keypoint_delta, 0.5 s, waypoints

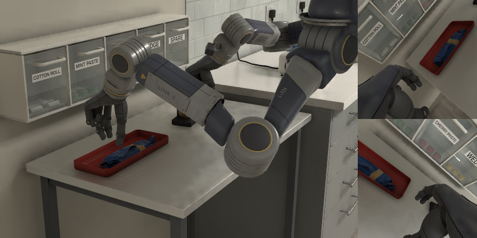R 51 441 1515, 0 100 0, -85 0 53, 76, tips 15 1 124, 24 92 125, 6 92 126, -10 40 66, -21 39 59. L -154 431 1181, 0 100 0, 60 0 -80, 42, tips 15 -18 125, 24 -75 125, 6 -75 125, -10 -40 66, -21 -39 60. Base. Camera 1443, 0 31 95, 100 1 0

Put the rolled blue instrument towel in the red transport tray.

done
